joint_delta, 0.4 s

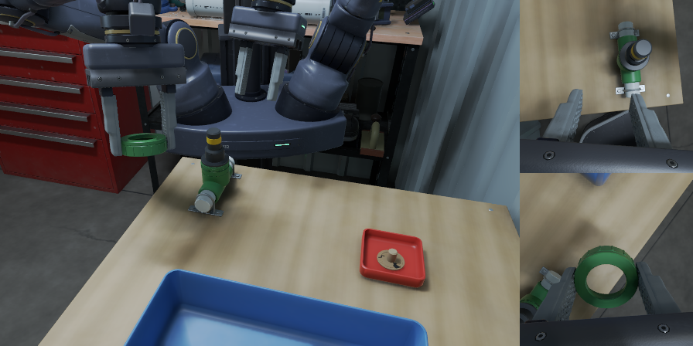R joints 32 49 84 83 -76 93 -158, 553 -188 169, 30 -1 -95, 37 -92 12, 56. L joints -14 20 36 104 -39 57 -145, 404 -27 174, 34 -20 -92, -51 -86 0, 46. Torso joints 440. Camera 1014 -87 433, -82 9 -57, 10 99 2

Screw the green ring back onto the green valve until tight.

R427496511537616594555490 L580358499617583475456501
